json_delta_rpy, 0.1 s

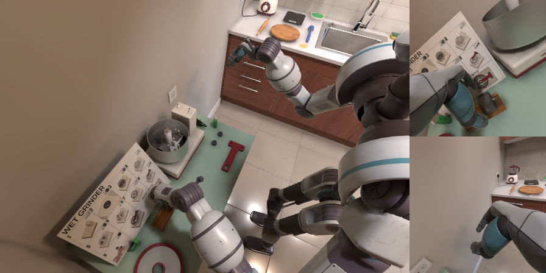R 559 -464 370, 63 10 -77, 17 -99 1, 17, tips 21 32 153, 23 84 155, 8 55 93. L 608 256 89, 0 5 -100, -99 11 0, 51, tips 21 -9 153, 21 -108 155, 8 -54 93. Base. Camera 384 512 1030, 16 -56 -81, -94 -34 4

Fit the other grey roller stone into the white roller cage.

{"left": {"position": {"x": 0.7, "y": -2.1, "z": -10.1}, "rotation": {"roll": 0.2, "pitch": -0.2, "yaw": 0.7}}}
